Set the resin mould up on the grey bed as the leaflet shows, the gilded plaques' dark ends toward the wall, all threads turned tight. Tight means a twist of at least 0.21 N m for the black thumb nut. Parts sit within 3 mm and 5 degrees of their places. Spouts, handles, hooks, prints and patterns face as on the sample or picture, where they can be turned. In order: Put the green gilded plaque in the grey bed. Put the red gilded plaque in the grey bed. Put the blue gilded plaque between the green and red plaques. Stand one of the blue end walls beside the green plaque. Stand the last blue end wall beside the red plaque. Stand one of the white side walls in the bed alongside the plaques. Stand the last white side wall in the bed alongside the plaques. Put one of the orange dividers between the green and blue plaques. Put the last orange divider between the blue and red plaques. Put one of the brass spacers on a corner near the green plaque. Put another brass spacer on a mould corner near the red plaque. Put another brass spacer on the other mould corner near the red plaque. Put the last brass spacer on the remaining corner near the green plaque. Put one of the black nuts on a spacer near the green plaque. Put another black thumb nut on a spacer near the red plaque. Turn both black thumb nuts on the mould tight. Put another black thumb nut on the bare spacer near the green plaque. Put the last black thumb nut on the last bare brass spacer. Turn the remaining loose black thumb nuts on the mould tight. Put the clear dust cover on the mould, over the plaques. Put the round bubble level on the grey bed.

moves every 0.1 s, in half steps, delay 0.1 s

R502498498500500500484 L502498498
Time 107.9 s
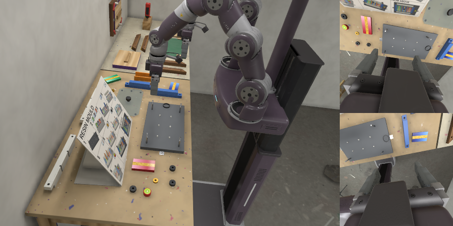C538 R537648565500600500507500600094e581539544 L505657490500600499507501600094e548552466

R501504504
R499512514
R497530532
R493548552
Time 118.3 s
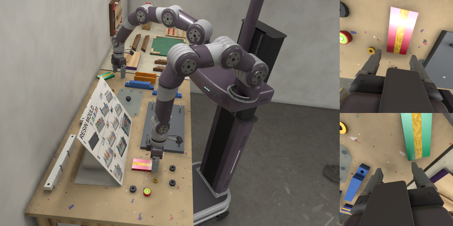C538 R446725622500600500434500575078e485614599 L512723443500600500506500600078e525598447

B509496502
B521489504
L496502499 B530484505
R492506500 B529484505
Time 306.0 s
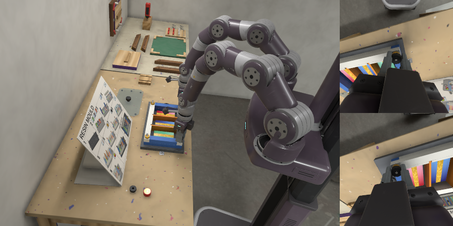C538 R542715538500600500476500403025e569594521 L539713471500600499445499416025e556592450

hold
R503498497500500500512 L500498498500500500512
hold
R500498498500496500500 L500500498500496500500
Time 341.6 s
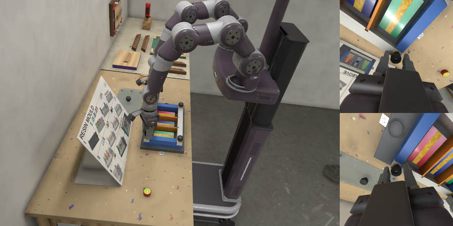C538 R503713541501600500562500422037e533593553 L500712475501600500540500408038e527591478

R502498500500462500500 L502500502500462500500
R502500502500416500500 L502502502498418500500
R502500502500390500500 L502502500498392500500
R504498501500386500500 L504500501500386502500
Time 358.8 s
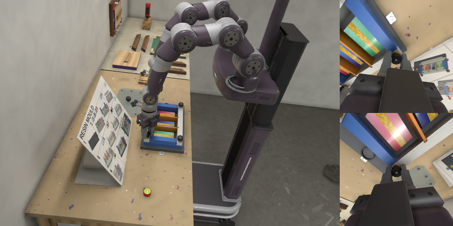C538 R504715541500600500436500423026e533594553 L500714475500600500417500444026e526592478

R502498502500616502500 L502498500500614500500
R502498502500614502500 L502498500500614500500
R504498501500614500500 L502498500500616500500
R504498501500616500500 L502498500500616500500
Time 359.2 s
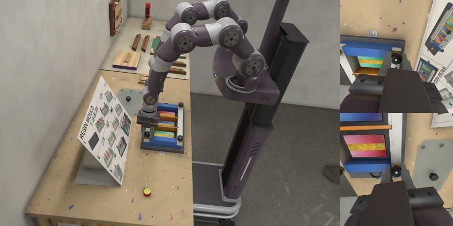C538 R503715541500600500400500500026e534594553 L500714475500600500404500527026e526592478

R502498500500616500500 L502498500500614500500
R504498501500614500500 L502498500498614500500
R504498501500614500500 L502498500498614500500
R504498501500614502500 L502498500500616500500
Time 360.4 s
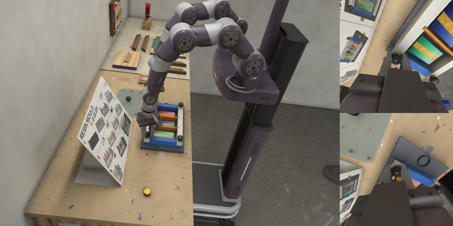C538 R503715541500600500586500551025e534594553 L500714475500600499597500526025e525592478

R504500501500616500500 L502498498500614500500
R502500500500616500500 L502498498500616500500
R502500500500614502500 L502498498500616500500
R502500500500614502500 L502498500500614500500
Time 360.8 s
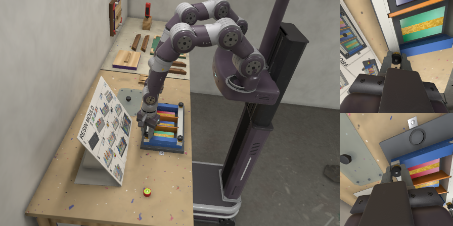C538 R503715541500600500594500467025e534594553 L500714475500600500582499443025e525592478

R502500500500596500500 L502498500500596500500
R502498500500552500500 L502498500500552500500
R502498500500516500500
hold
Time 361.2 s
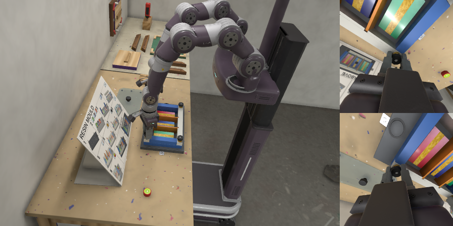C538 R503715541500600500563500422025e534595554 L501714475500600500540500408025e525592478

hold
R502498500500500500512 L502498500500500500512
hold
hold
hold
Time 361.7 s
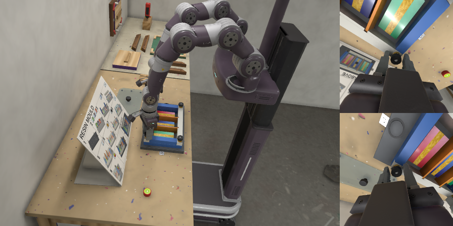C538 R504715541500600500562500422037e534595553 L500714475500600500539500408037e525592478

R502500502500482500500 L502498500500482500500
R503500503500440500500 L502498500500440500500
R502498502500404500500 L502498502498406500500
R502498500500390500500 L502498502498392500500
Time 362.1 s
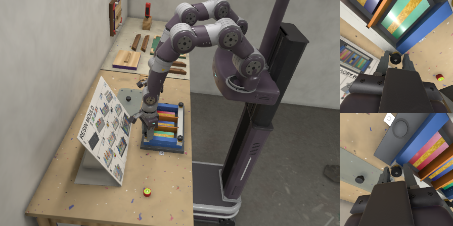C538 R504715541501600500577500436037e534595553 L500714475501600500557500418037e525592478

R502498500500390500500 L502498502500390502500
R503498503500390500500 L502498500500388502500
R502498502498390500500 L502498500500390500500
R502498502498390500500 L502498500500390500500
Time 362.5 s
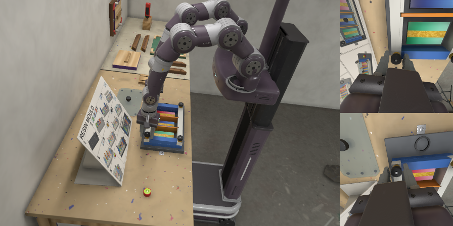C538 R504715541500600501599500514037e534594553 L500714475500600499599500487037e525592478

R502498500500390500500 L502498502500390500500
R502498500500390500500 L503498503500390500500
R502498500500388500500 L504498501500390500500
R502498502500388500500 L502498500500388500500
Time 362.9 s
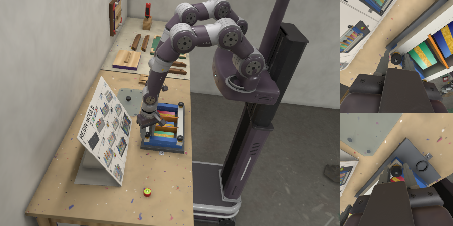C538 R504715541500600500556500583037e534594553 L500714475501600500576500565037e525592478

R503498503500390500500 L502498502500388500500
R502498502500390500500 L502498502500390500500
R502498500500390500500 L502498502500390500500
R502500500500390500500 L502498500500390500500
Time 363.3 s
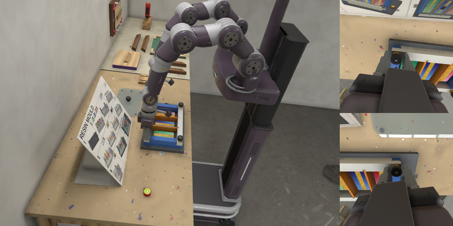C538 R504715541500600500476500597037e534594554 L500714475501600500503500600037e525592478

R502500500502390500500 L502498500498390500500
R502498502502390500500 L504498501498390500500
R502498502500388500500 L503498503500390502500
R503498503500388500500 L502498502500388502500
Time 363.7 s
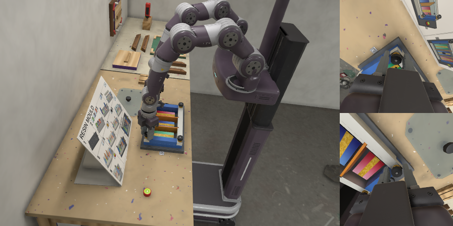C538 R503715541500600500412500547037e534595553 L500714475501600499428501569037e525592478

R503498503500390500500 L502496500500388500500
R502498500500390500500 L502496500500390500500
R502498500500390500500 L502498502500390502500
R502498500500390500500 L502498502500390502500
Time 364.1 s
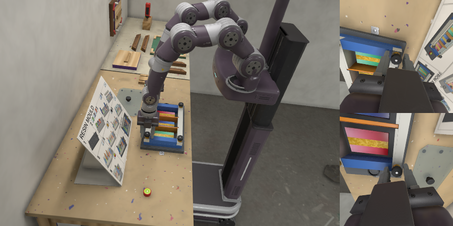C538 R504715541500600500406500466037e534594553 L501714475501600500400501492037e525592478

R502498502500408500500 L502498500500408500500
R502498502500450500500 L502498500500450500500
R502498502500486500485 L502498502500486500485
hold
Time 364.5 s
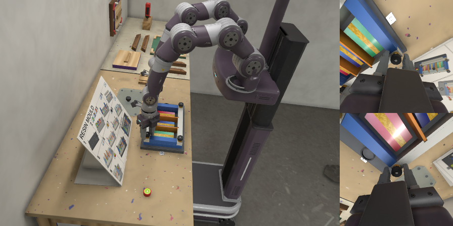C538 R504715541500600500444500417037e534594553 L500714475501600500424500435037e526592478

R502500500500500500500
hold
R504500501500518500500 L502498502500518500495
R504500501500560500495 L502498502500560500500
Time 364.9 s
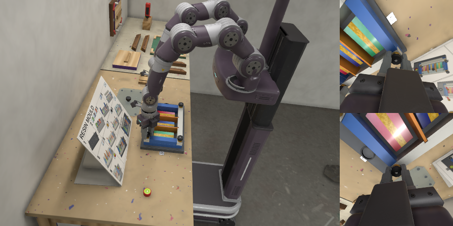C538 R503715541500600500445500416027e534594553 L500714475501600500425501434027e525592478

R504500501500596500500 L502498502500596500500
R504500501500610500500 L502498502500610500500
R504500501500612500500 L502498502500612500500
R504500501500612500500 L502498502500612500500
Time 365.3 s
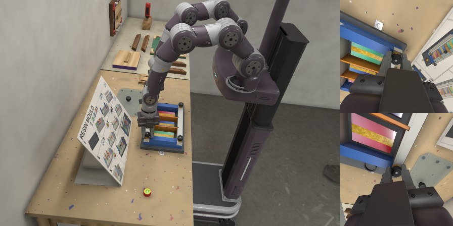C538 R503715541500600500407500463027e534594553 L500714475501600500401501489027e525592478

R502500500500612500500 L503498503500612500500
R502500500500612502500 L503498503500612500500
R502500500500612502500 L503498503500612500500
R502500500500610500500 L503498503500612500500
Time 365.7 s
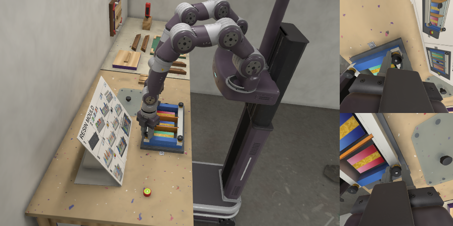C538 R503715541500600500410500544027e534594553 L500714475500600499426501567027e525592478

R502500500500610500500 L504498501500612500500
R502500500500612502500 L504498501500610498500
R502500500500612502500 L504498501500610498500
R502500500500610500500 L504498501500610500500
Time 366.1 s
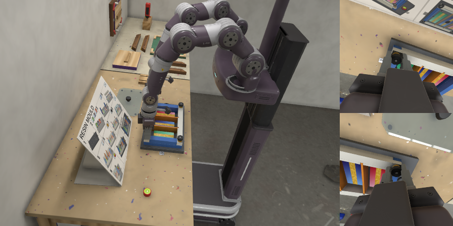C538 R503715541500600500473500596027e534595553 L500714475500600499501501600027e525592478

R502500500500610500500 L504498501500612500500
R502500500500610502500 L504498501500612500500
R502500502500610502500 L504498501500610500500
R502500500500610500500 L504498501500610498500
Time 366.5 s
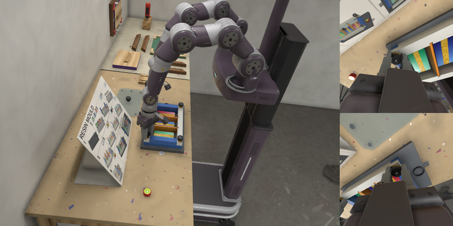C538 R503715541500600500553500585027e534595553 L500714475500600500575500566027e525592478

R504500501500594500500 L504498499498594498500
R502498502500550500500 L502498500500552500500
R502498502500516500500
hold
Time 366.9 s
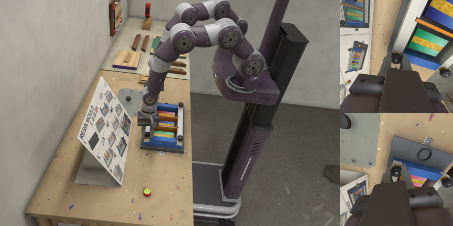C538 R504715541500600500592499538026e534595553 L500714475501600500600499509026e525592478

hold
R502498502500532502500 L503498503500530500500
R502498502500558502500 L503498503500556500500
R504498501500544500500 L503498503500544500500
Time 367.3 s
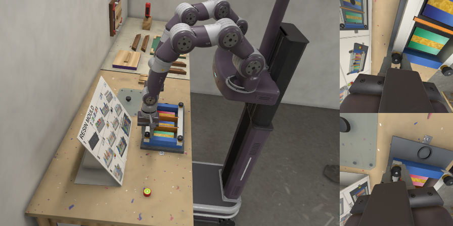C538 R503715541500600500596500529026e534595554 L500714475501600500600499499025e525592478

hold
R504498501500504500500
hold
hold
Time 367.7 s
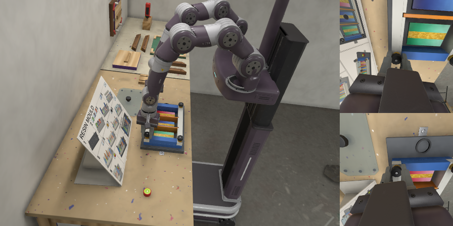C538 R503715541500600500600500510027e534595553 L500714475501600500598499481026e525592478

R502498502500532500490 L504498501500534500500
R502498502500558500500e492500498 L504498501500560500500
R502498500500544500500 L504498501500544500500e510508502
hold
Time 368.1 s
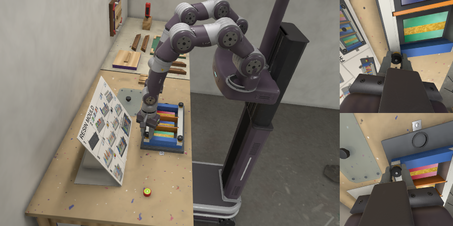C538 R504715541501600500599499485027e533595553 L500714475501600500590499457028e525592478

hold
hold
hold
hold
R502498500500530502500 L504498501500532500490
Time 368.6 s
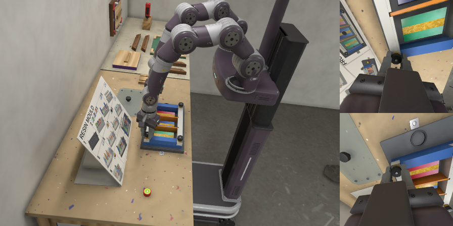C538 R503715541501600501598500482026e534595553 L500714475500600500589499454027e527592478

R502500500500556502500 L504498501500558500500
R502500502500542500500 L504498501500544500500
R503498503500516500500
hold
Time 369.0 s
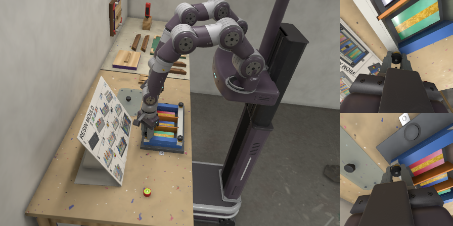C538 R503715541500600500590500457025e534595553 L500714475500600500573500431026e526592478

hold
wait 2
L504500501498530500500
L504500501498556500500
L504500501500542500500
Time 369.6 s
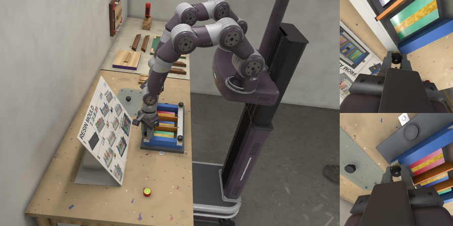C538 R503715541500600500590500456025e534595553 L500714475500600499566499425025e526592478

L506500501500518498500
hold
hold
L502498500500500500500
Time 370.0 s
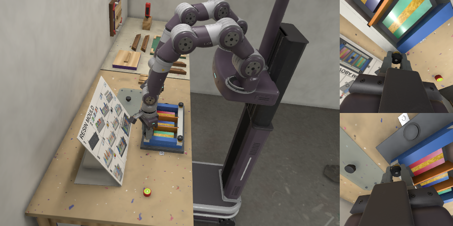C538 R503715541500600500590500456025e534595553 L500714475500600500552499415025e526592478

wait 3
R503498503500502500515 L502498500500500500514
hold
L502496502
R500490500 L503488503500502500500
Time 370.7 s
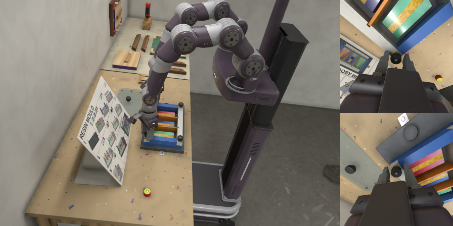C538 R504715541500600500589500455040e534595553 L500714474501600500552499415039e526592478

R500480500 L504480501
R502472502500490500500 L504470491500492500500
R499472506500476500500 L503464476500478500500
R487470512500456500500 L503466447500466500500
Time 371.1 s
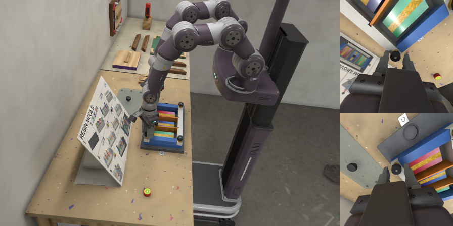C538 R503712541500600500591500458040e534592554 L500711474501600500554499416039e527589478

R473466519500440500500 L502472416500460500500
R462470527500430500500 L503484400500460500500
R452478533500426500511 L506498395500464500515
R448490534500424500500 L507514389498464502500
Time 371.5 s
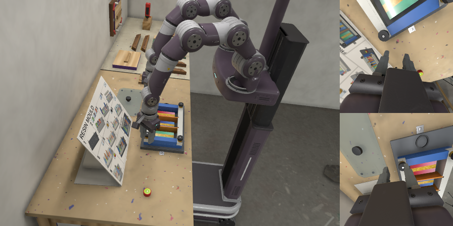C538 R498705545500600500600500498040e534588557 L501705458501600500575500434039e531586467

R446506533500422500500 L510526386498462502500
R444518533500422500500 L511532384498462500500
R444526531500422500500 L511532384498460500500
R444528531500422500500 L512532388498460500500
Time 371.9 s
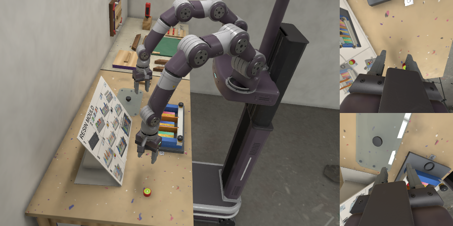C538 R485706552500600500584500554051e529594563 L502710433500600501590500457054e533593451

R444528531500422502500 L512532398498462502500
R449528530500424502500 L509532420498466502500
R456528525500428502500 L506530444498472500500
R470526518500440502500 L504526470498484500500
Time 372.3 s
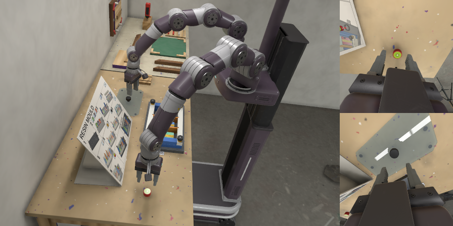C538 R473713558501600500540500591051e524608567 L504718411500600501599500484054e537605438

R485524511502454502500 L504524491498494502500
R495522505502474502500 L502514500498498502500
R500520500500490502500 L502504502
R504512501
